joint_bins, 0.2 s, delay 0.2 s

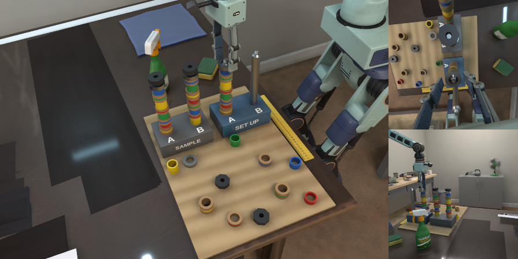R joints 0 26 17 93 -8 62 3, 526 113 273, 0 1 -100, 27 -96 -1, 56. Torso joints 382. Camera 767 851 834, -12 -67 -74, -96 26 -8

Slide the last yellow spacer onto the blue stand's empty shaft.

123 128 127 116 129 133 138 104 128
